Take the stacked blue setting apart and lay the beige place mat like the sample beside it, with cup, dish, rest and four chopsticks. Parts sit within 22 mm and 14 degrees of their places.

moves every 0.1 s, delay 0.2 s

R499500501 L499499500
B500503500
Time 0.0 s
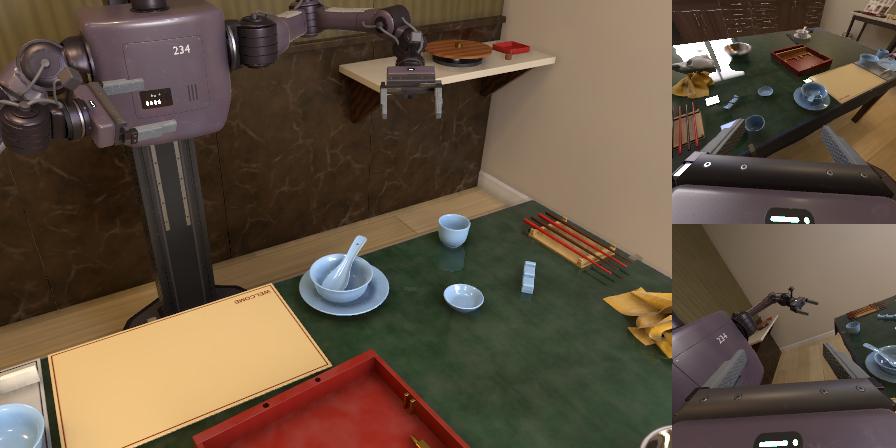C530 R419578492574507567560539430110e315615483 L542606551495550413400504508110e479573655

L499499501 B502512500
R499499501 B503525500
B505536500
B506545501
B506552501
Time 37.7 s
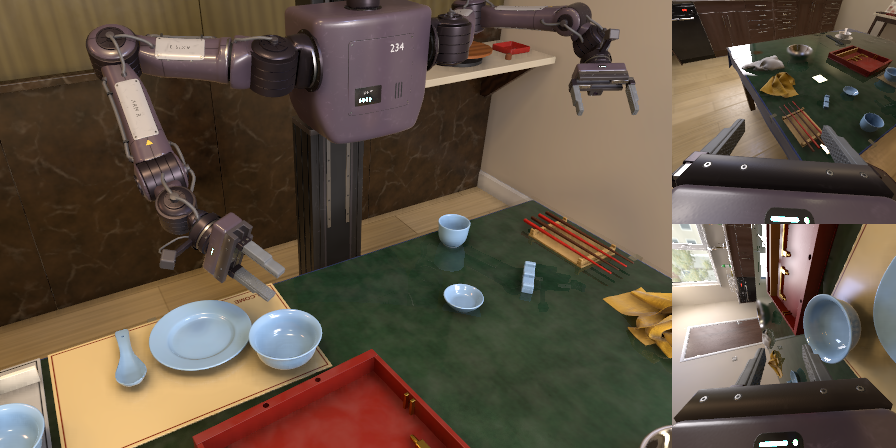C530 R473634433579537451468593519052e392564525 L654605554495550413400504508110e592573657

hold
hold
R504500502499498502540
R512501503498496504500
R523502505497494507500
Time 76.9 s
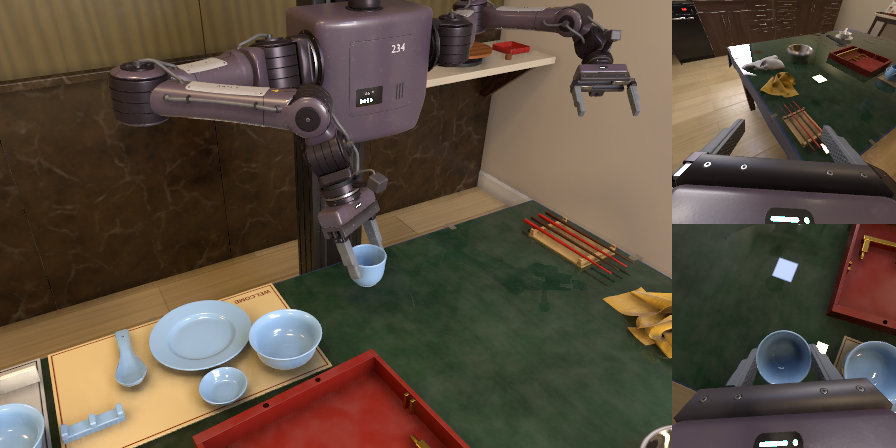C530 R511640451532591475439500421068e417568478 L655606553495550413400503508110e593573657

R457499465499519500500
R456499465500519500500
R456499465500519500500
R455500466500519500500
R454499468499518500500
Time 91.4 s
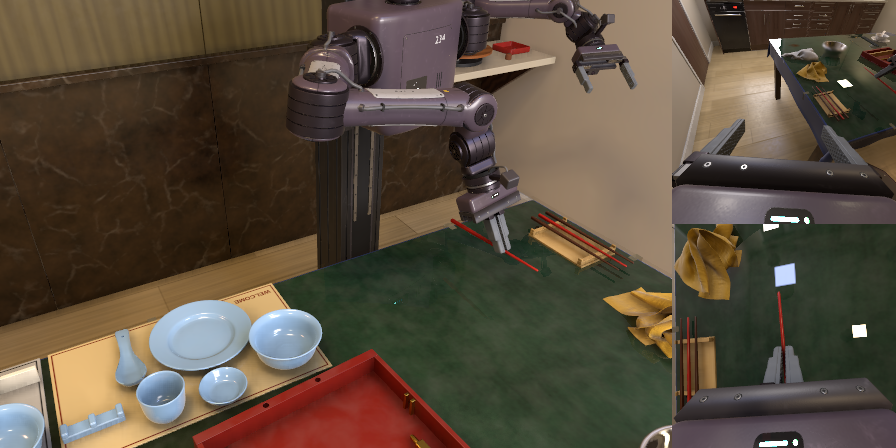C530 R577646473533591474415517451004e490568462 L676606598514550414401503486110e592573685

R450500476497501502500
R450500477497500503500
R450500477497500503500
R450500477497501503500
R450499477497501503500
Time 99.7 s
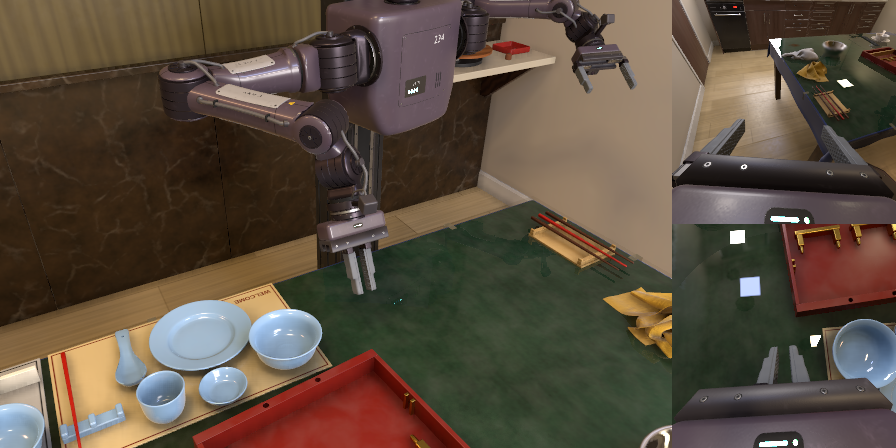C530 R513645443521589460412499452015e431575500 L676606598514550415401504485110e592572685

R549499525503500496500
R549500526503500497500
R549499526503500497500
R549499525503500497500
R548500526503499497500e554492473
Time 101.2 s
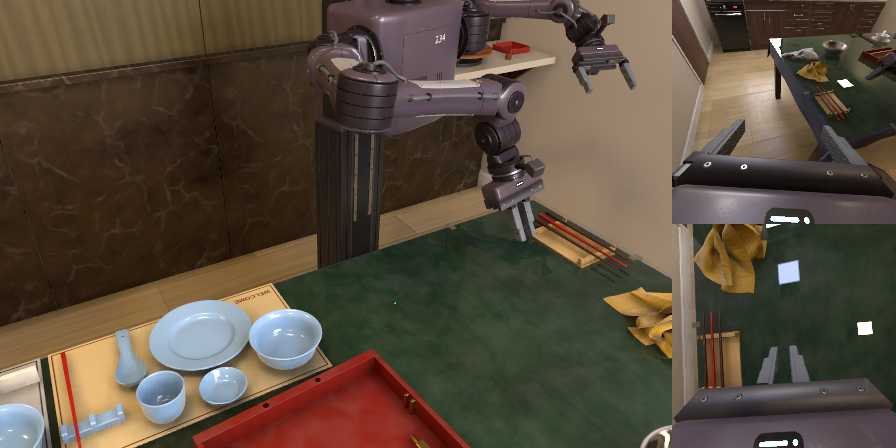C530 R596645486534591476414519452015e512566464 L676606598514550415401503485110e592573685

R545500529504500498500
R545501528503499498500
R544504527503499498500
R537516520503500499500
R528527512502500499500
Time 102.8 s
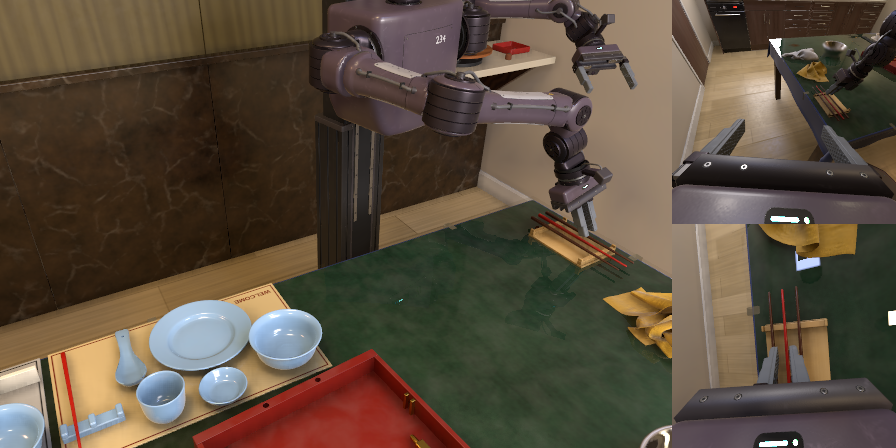C530 R636657507538591485416527453015e548575482 L676606598514550415401503486110e592573685

R498499500
hold
hold
R500502498
R502505496
R504510495
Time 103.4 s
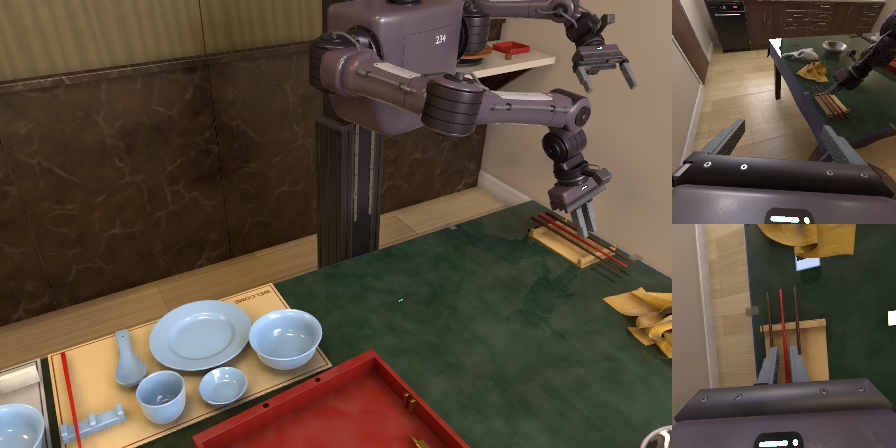C530 R636657507538591485416527453015e547575481 L676606598514550415401503486110e592573685

R505512496
R503511497
R502507498
R501504499
R499501500
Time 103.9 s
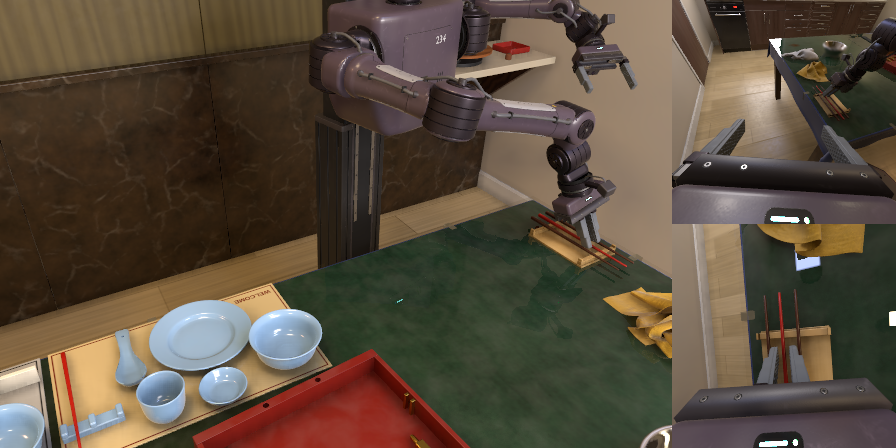C530 R639663505538591485416527453015e548578483 L676606598514550415401503486110e592573685

hold
R499499500500500500485
R499499500
hold
hold
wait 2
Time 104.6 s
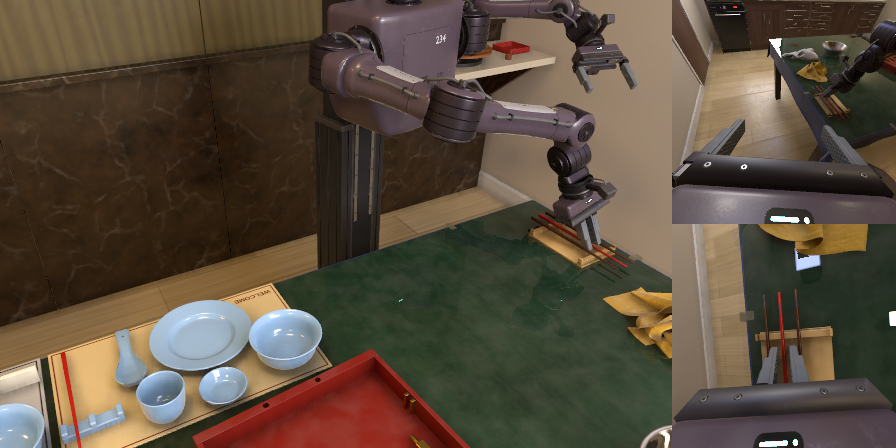C530 R639664505538591485416527453015e549578483 L676606598514550415401503486110e592573685

hold
hold
R499498500
R499491500
R499482500
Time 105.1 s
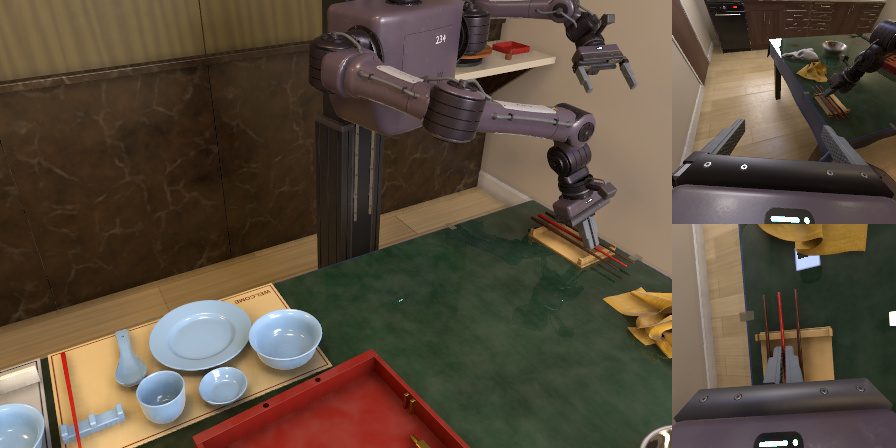C530 R639664505538591485416527453004e549578483 L676606598514550415401503486110e592573685

R498471500
R498462500
R499467501
R499478501
R499489501
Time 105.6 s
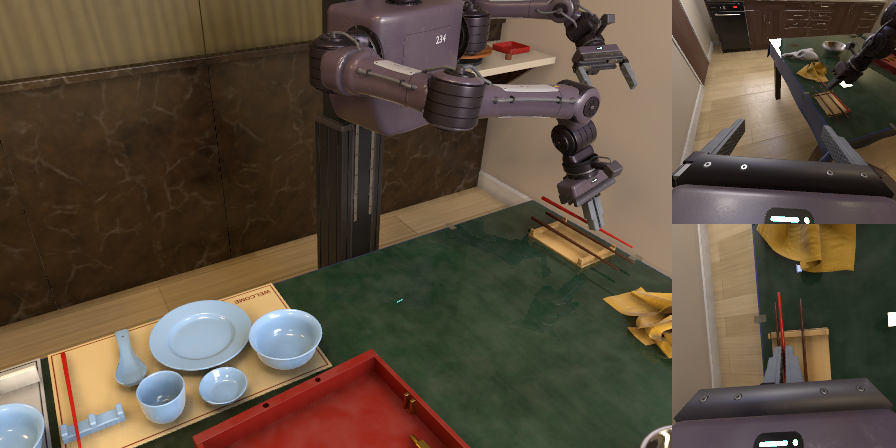C530 R639650504538591485416527453004e548573482 L676606598514550414401503486110e592573685

hold
hold
R492499497
R484499492499500500500
R471499485498500500500
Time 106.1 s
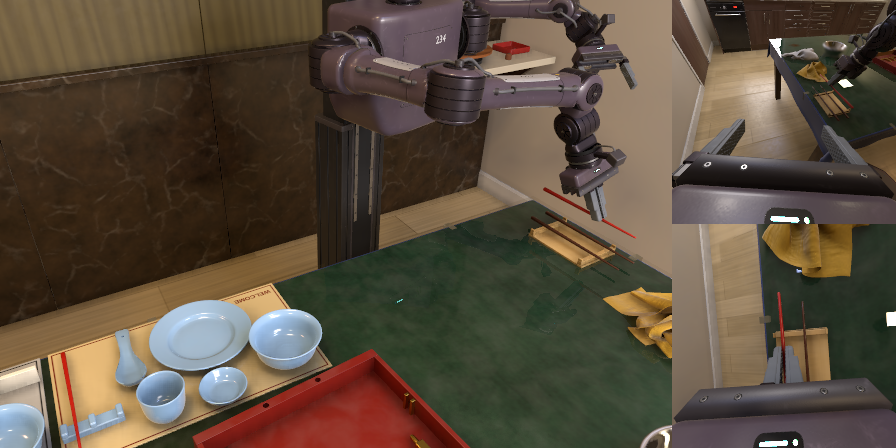C530 R639646505538591485416527453004e548570482 L676606598514550415401503486110e592573685

R460499480497500500500
R454499476497500501500
R451499475496500502500
R450499476496501501500
R451499476496501501500
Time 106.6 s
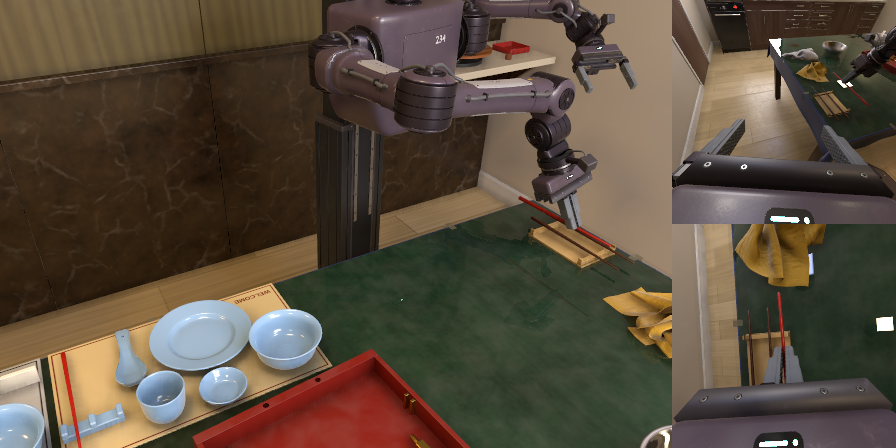C530 R619646495537591481416524452004e534569472 L676606598514550414401503486110e592573685

R451499475496500502500e458495487
R450500476497500502500e455495489 Le502500500
R450500476497500502500e453497492
R451500476496500502500
R450500476496501502500
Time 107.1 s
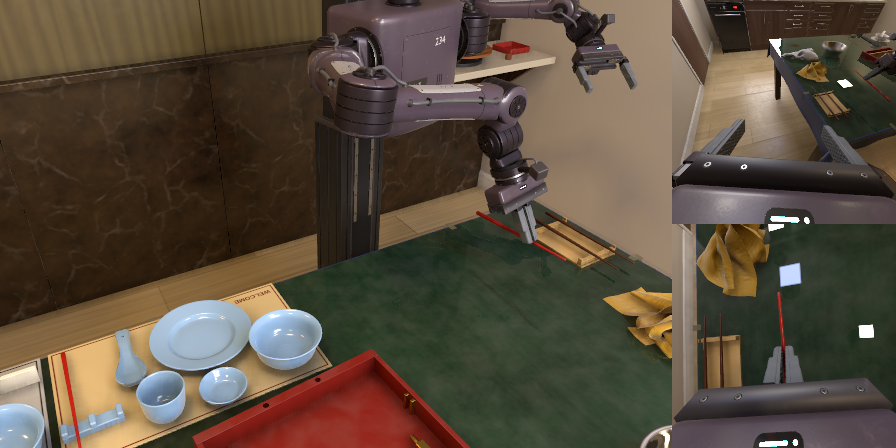C530 R592646481535590474415519451004e509568463 L676606598514550414401503486110e592573685

R450499476496501502500
R451499476497500503500
R451499476497500503500
R450499476496501503500
R450500477496501503500e447504523
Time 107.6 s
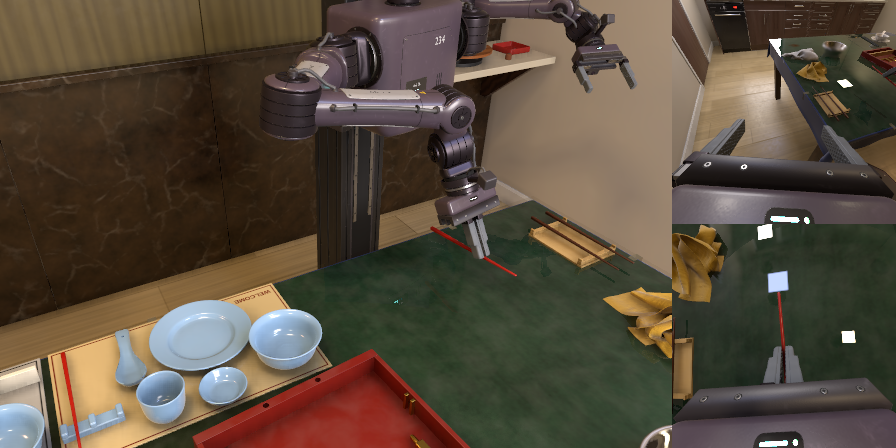C530 R565645468531590468414512450004e479568464 L676606598514550414401503486110e592573685

R450500477497501503500 Le501498500
R449500476497501503500
R449500477497500503500
R450498477497500503500
R450499477497501503500e464506541
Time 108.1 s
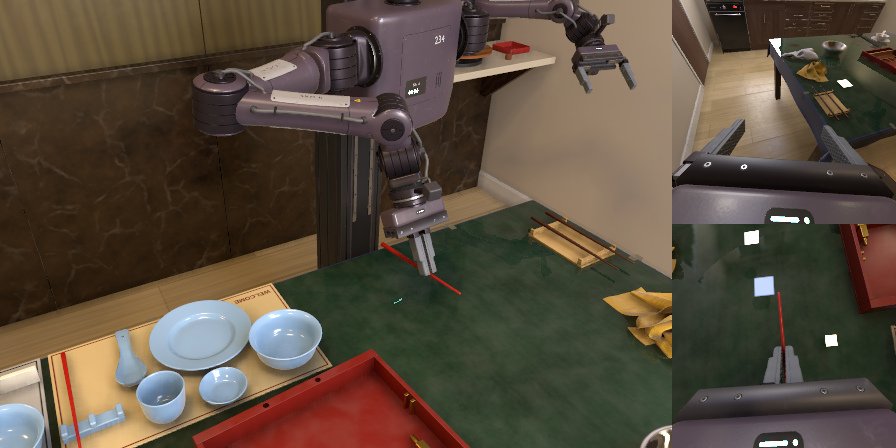C530 R538645455525589462413504451004e449572478 L676606598514550414401503486110e592573685

R450500477497501504500e470510539
R450500477497501504500e475508538
R450500478497501504500e480506536
R449499478497501504500
R449499478497500504500
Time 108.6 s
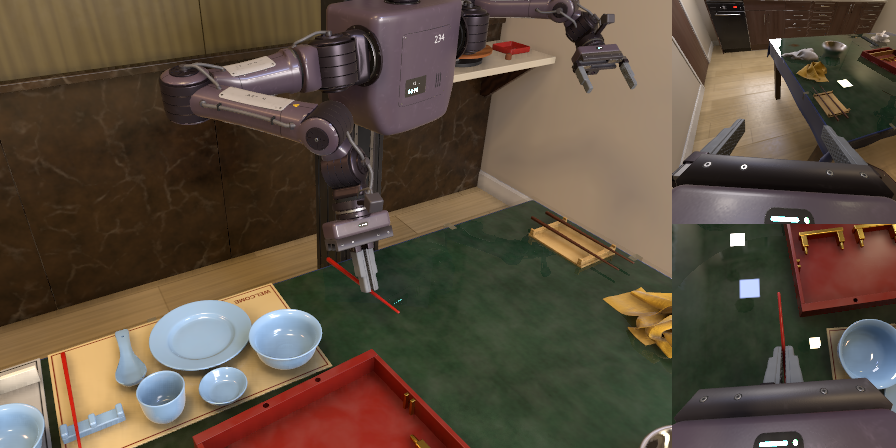C530 R510645442519588457412495452004e431576500 L676606598514550415401503486110e592572685

R450499478497500504500
R450499478497501505500e494501520
R449499478498501505500e496504516
R450499478498501505500e497502512
R450500479498501505500e498500509
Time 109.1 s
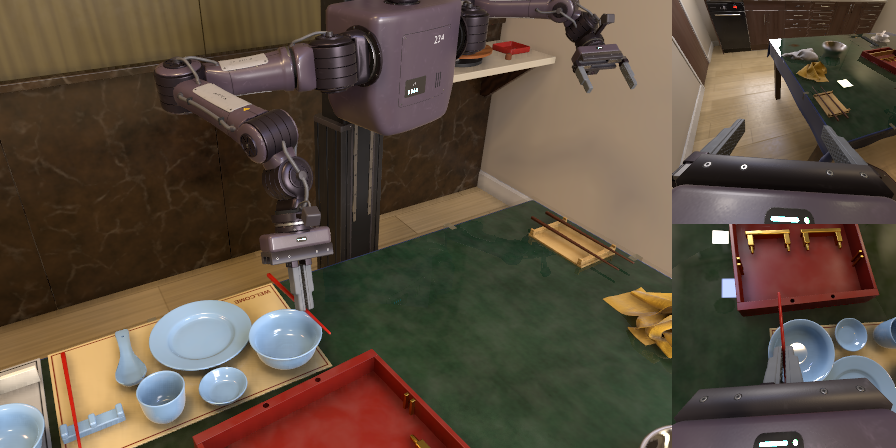C530 R482645430511587452413486453004e424577516 L676606598514550415401503486110e592572685

R449499479498501505500
R449499479498501505500
R449499479499501505500e500496498
R450499479499501505500e500499497
R450499480499501505500e502500493
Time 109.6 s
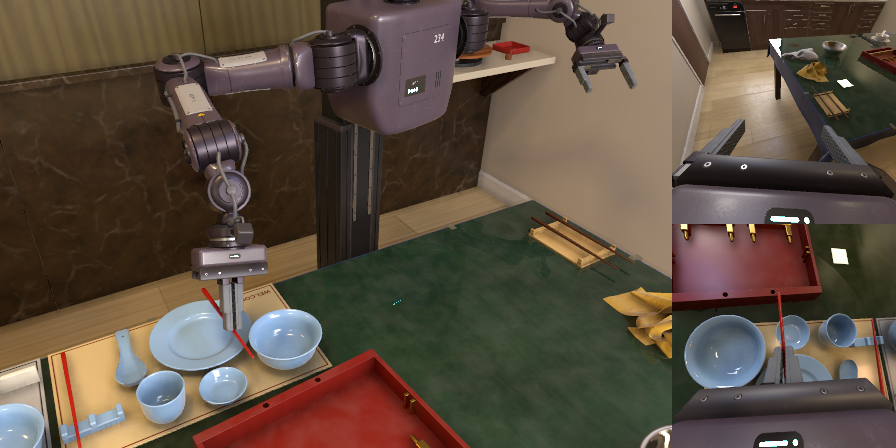C530 R454645418503586449414476455004e423576521 L676606598514550415401504486110e592572685

R450499479499501505500
R449499480499501506500
R450498480499501506500
R450498480499502506500e506498482
R450500480500502506500e508499477
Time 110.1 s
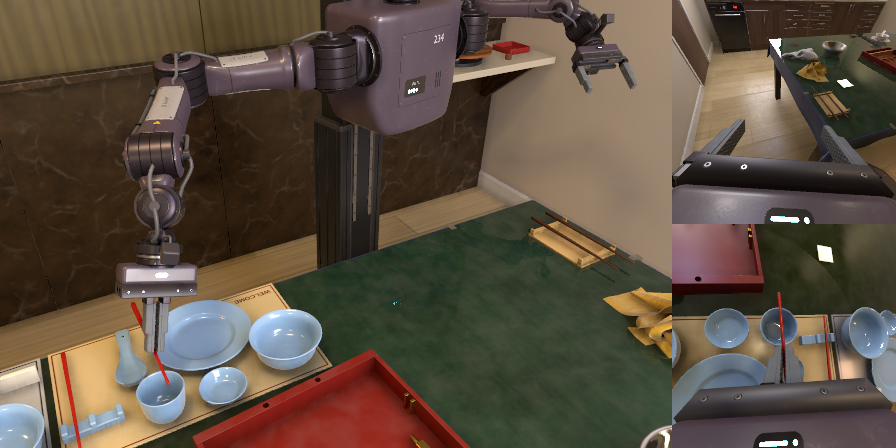C530 R425645406493586449416467456004e424574516 L675606597514550415401504486110e592572685

R454504482500501505500e510499476
R465515486500501504500
R477527491500501503500
R489533496
R498532500
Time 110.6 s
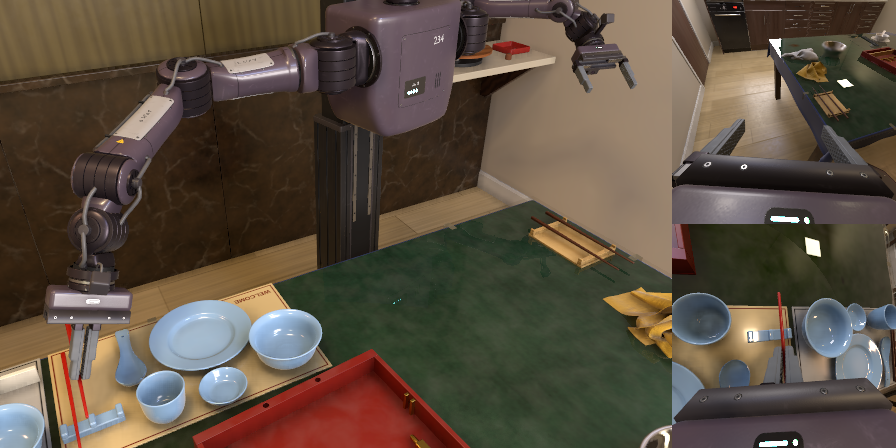C530 R402650396485585449418460458004e429573504 L675605597514550415401504486110e592573685

R501524502499500500500
R501514502499500500510
R501506502500500500508
hold
hold
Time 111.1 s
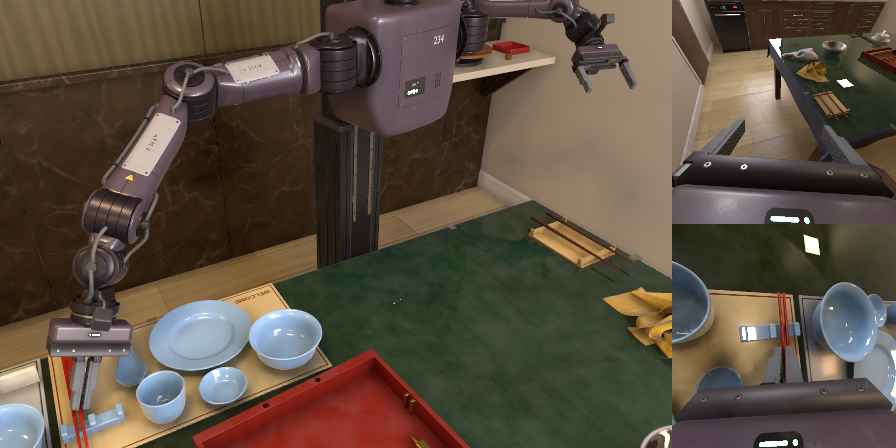C530 R400663396484584449419459458004e432575498 L675606597514550415401504486110e592573685

hold
hold
hold
hold
hold
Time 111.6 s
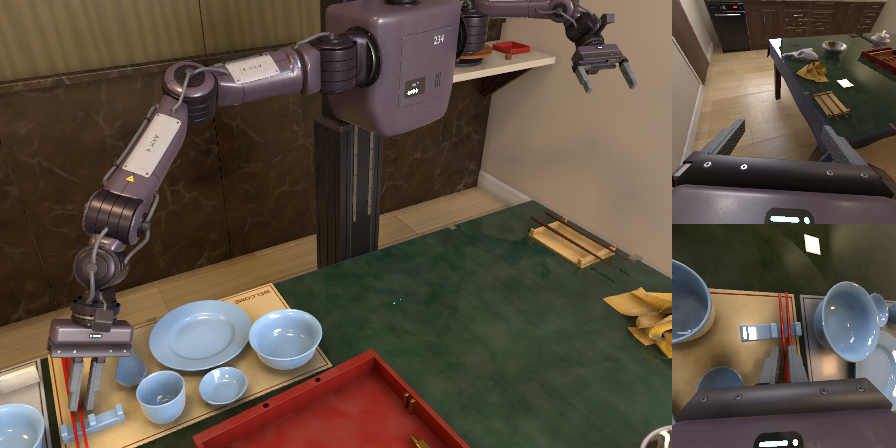C530 R400663396484584449419459458012e432575498 L675606597514550415401504486110e592573685

hold
R501499501
hold
R501499501
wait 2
R501493505
R502485508
R502472511e489499520
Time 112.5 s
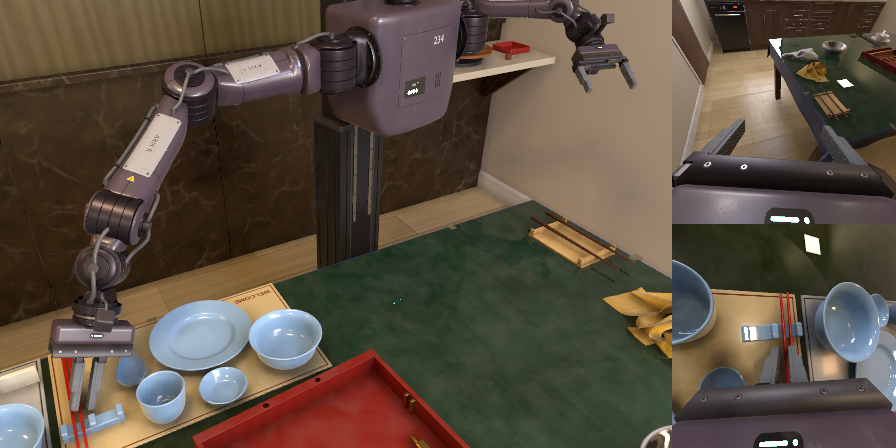C530 R401663396484584449419459458012e432575498 L675606597514550415401504486110e592573685

R505461511500500500503e489498524
R512463511500499499500
R522472511500499497500
R535484513500499496500
R546494516500499495500e494504518
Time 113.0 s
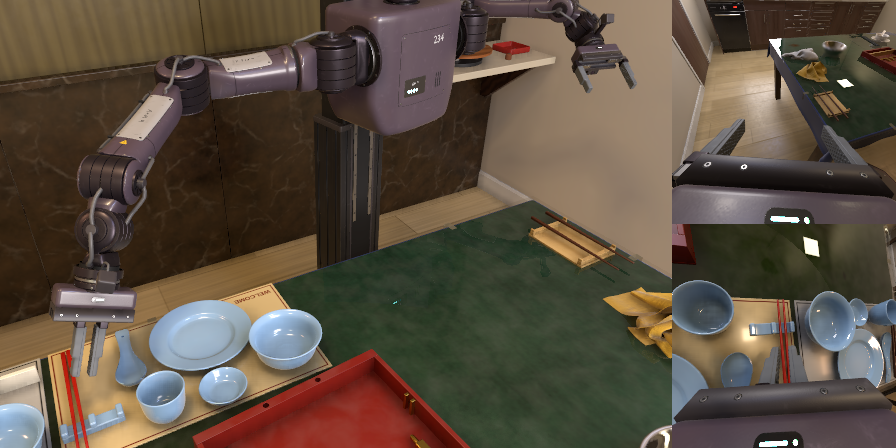C530 R404648401485584449419460458012e427573508 L675606598514550415401504485110e592572685

R551499518500499494500e495505516
R552499518500499494500e496505515
R551499518500499494500e497504512
R551500518501499494500e498503508
R551501520501499495500e499504506
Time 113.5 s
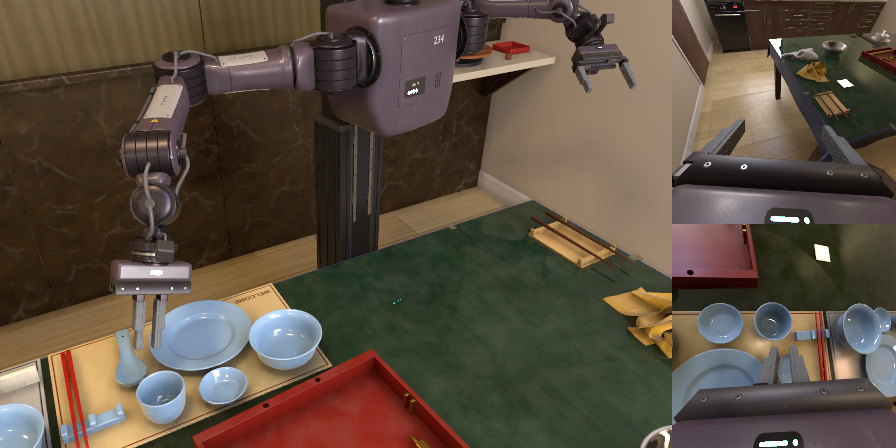C530 R428644409493585448416467457015e424574518 L675606598514550415401504485110e592572685

R551499519501499495500e499505504
R550499519501499494500
R550500519502499494500
R550500520502499495500e501501494
R550500521502499495500e502504492
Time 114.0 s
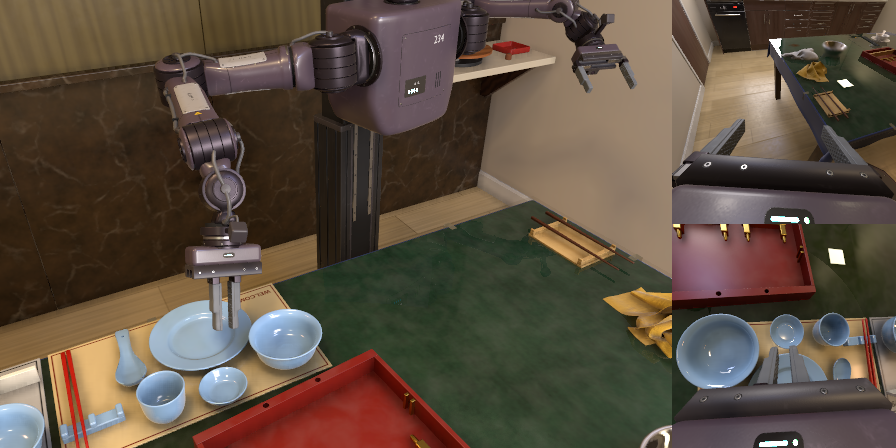C530 R457644419503586449414477455015e423576521 L676606598514550415401504485110e592572685

R550500521502499495500e504503488
R549500521502499495500e505500485
R550499521502499495500e505500482
R549500522503499495500
R549500522503499495500
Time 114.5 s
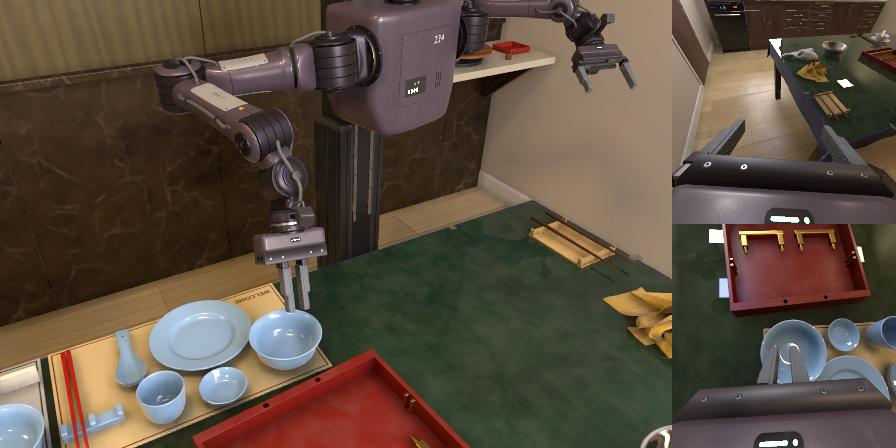C530 R485644431512587452413486453015e424577516 L676606598514550415401504486110e592572685

R549500522502499496500
R549499523503499496500
R548499523503499496500
R548500523503500496500
R548500524503500496500
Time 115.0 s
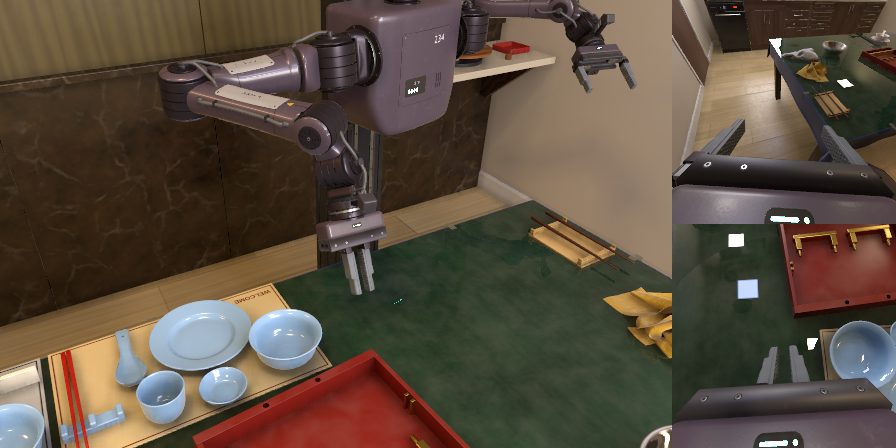C530 R512645443520588457413496452015e431575500 L676606598514550415401504485110e592572685

R548499524503499496500
R547499524504499496500
R547499525504500496500e545491465
R547499525503500497500e550491467
R547499524503499497500e553493470
